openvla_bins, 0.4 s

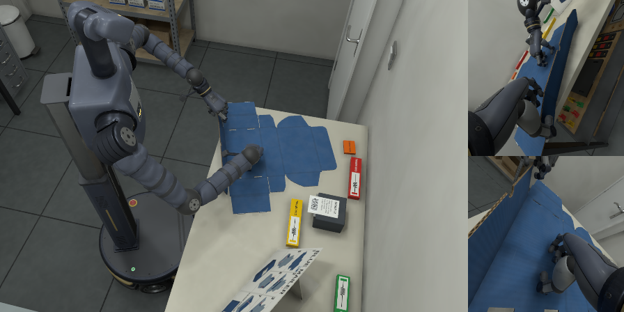R 70 26 1758, 4 57 82, 14 -81 56, 28, tips 14 17 106, 16 76 107, 6 44 74, -10 40 66, -21 39 60. L -67 -167 1832, 19 56 80, -71 -49 51, 28, tips 16 -17 107, 16 -76 107, 6 -44 74, -10 -40 66, -21 -39 59. Base. Camera 1437, 1 -59 -81

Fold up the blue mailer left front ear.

128 132 134 127 129 128 79 130 127 129 128 128 128 128 128 128 128 128 128 128 128 128 128 128 128 128 128 128 75 128 128 128 128 128 128 128 128 128 128 128 128 128 128 128 128 128 128
